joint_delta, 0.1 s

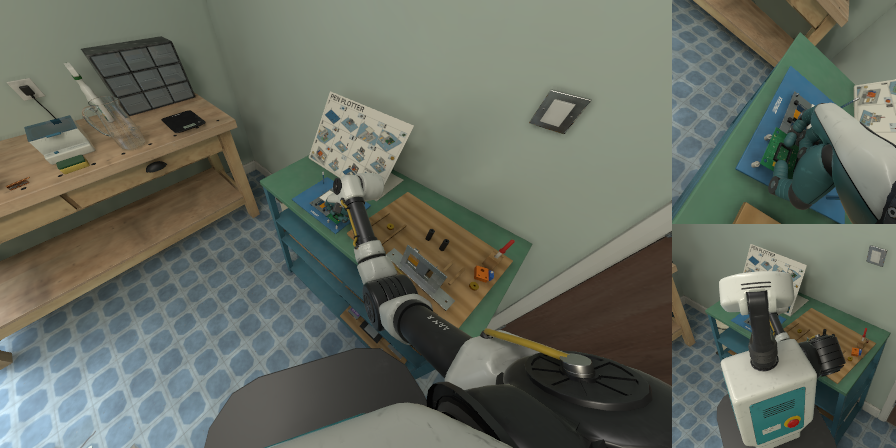R joints 36 0 72 17 -75 -30, 617 -174 36, -1 0 -100, 86 50 -1, 10, tips 17 29 106, 18 64 108, 6 45 63, -10 43 56, -22 42 51. Torso joints 358. Base. Head -15 48. Camera 83 -23 655, 62 -17 -76, -26 -97 1

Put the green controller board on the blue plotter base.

R499504501511500495490t500509496i502490495m500500501r500499500l500500500 B500500500
